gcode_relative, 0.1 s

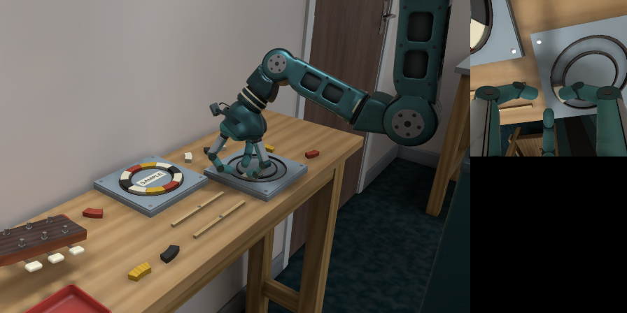R 345 58 40, 1 0 -100, -70 -71 0, 37, tips 0 -27 136, 23 13 136, -23 13 136. Base. Camera -85 801 508, 46 -77 -45, -85 -53 3

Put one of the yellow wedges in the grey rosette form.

G91 G1 X9.5 Y22.8 Z-0.1 A-0.2 B0.3 C3.3 S37.2
